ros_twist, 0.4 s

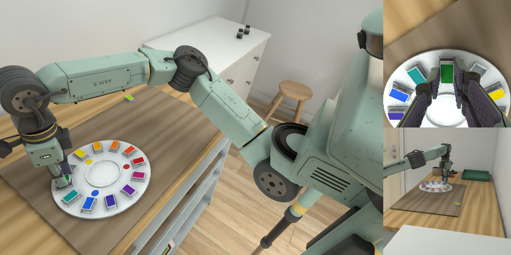R 669 313 55, 0 0 -100, 87 -50 0, 19. Base. Camera 274 431 543, 34 -66 -67, -82 -55 12

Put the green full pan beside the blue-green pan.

twist: {linear: {x: 0.001, y: 0.000, z: -0.022}, angular: {x: 0.00, y: 0.00, z: 0.00}}
gripper: {position: 0.013}
cmd_vel: {linear: {x: 0.000, y: 0.000}, angular: {z: 0.000}}
